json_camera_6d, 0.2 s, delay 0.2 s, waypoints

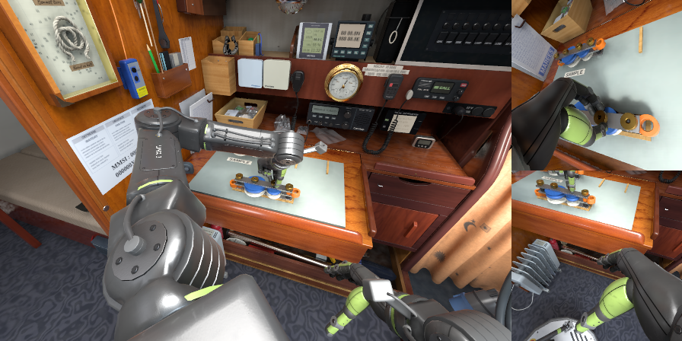R 154 259 419, -51 64 57, 29 -50 82, 96, tips 15 -12 123, 21 106 124, 4 106 125, -13 107 122, -28 104 102. L 63 36 681, 0 78 62, 28 60 -75, 18, tips 15 -30 123, 23 -63 125, 6 -63 124, -10 -40 64, -21 -39 57. Base. Head 59 38. Camera 527, 0 -78 -62
{"right": {"position": [0.154, 0.259, 0.419], "rotation": [-0.808, -0.585, -0.071, 0.289, -0.497, 0.818], "gripper": 0.096, "thumb": [0.015, -0.012, 0.123], "index": [0.021, 0.106, 0.124], "middle": [0.004, 0.106, 0.125], "ring": [-0.013, 0.107, 0.122], "little": [-0.028, 0.104, 0.102]}, "left": {"position": [0.063, 0.036, 0.681], "rotation": [0.960, -0.172, 0.221, 0.280, 0.597, -0.752], "gripper": 0.018, "thumb": [0.015, -0.030, 0.123], "index": [0.023, -0.063, 0.125], "middle": [0.006, -0.063, 0.124], "ring": [-0.010, -0.040, 0.064], "little": [-0.021, -0.039, 0.057]}, "base": [0.000, 0.000, 0.000], "head": [1.037, 0.672]}

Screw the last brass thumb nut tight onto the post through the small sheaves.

{"right": {"position": [0.154, 0.259, 0.419], "rotation": [-0.805, -0.590, -0.065, 0.297, -0.496, 0.816], "gripper": 0.096, "thumb": [0.015, -0.012, 0.123], "index": [0.021, 0.106, 0.124], "middle": [0.004, 0.106, 0.125], "ring": [-0.013, 0.107, 0.122], "little": [-0.028, 0.104, 0.102]}, "left": {"position": [0.063, 0.036, 0.683], "rotation": [0.992, -0.075, 0.101, 0.126, 0.616, -0.777], "gripper": 0.003, "thumb": [0.016, -0.045, 0.119], "index": [0.022, -0.058, 0.123], "middle": [0.006, -0.058, 0.122], "ring": [-0.010, -0.040, 0.059], "little": [-0.020, -0.040, 0.055]}, "base": [0.000, 0.000, 0.000], "head": [1.037, 0.671]}
